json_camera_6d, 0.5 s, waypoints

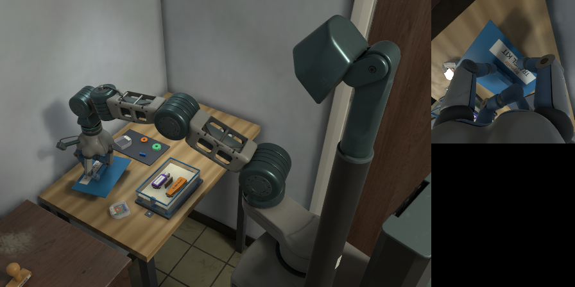R -364 81 1405, -1 76 65, 31 -62 72, 45, tips 0 -31 158, 49 0 157, 0 33 159, 24 0 99. Base. Camera 1827, 0 -76 -65
{"arm": {"position": [-0.364, 0.081, 1.405], "rotation": [-0.952, -0.204, 0.229, 0.307, -0.618, 0.724], "gripper": 0.045, "thumb": [0.000, -0.031, 0.158], "index": [0.049, 0.000, 0.157], "middle": [0.000, 0.033, 0.159], "ring": [0.024, 0.000, 0.099]}, "base": [0.000, 0.000, 0.000]}

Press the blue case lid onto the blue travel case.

{"arm": {"position": [-0.312, 0.059, 1.375], "rotation": [-0.929, 0.236, -0.284, -0.369, -0.605, 0.706], "gripper": 0.030, "thumb": [0.000, -0.024, 0.156], "index": [0.049, 0.000, 0.157], "middle": [0.000, 0.025, 0.156], "ring": [0.023, 0.000, 0.099]}, "base": [0.000, 0.000, 0.000]}
